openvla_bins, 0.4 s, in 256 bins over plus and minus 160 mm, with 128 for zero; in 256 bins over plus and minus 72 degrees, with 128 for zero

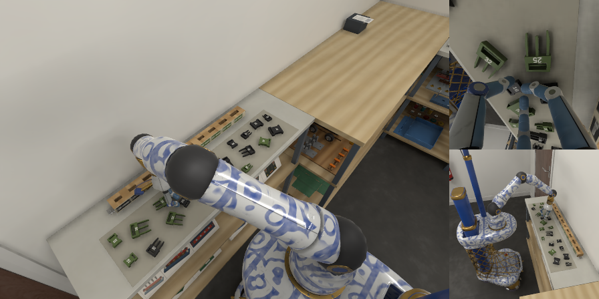R -166 169 870, 25 71 66, 0 -68 73, 21, tips 0 -26 147, 2 1 143, -23 13 147. Base. Camera 793, -2 -64 -77

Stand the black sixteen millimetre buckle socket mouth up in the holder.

128 131 132 127 128 128 38 128 128 128 128 128 128 128 128 128 128 128 128
